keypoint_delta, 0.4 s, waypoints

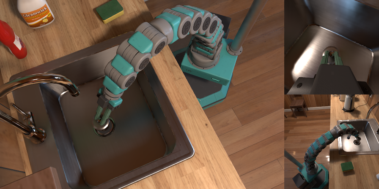R -192 935 277, -41 82 -40, -70 -1 71, 19. Camera 1775, -4 93 37, 100 4 0

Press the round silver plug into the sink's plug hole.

R501545500484500513512500487
